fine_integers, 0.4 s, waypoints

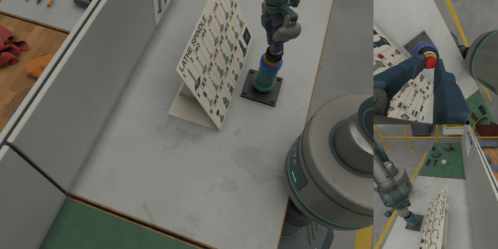R 200 -377 262, -24 16 -96, -31 92 23, 23. Base. Camera 488 360 1116, 0 -46 -89, -100 -2 1
20038,-37701,26173,5030,-28761,-2956,2272,0,0,0

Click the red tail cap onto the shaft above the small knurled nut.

20014,-37703,25927,5043,-28696,-3106,4383,8,-8,0
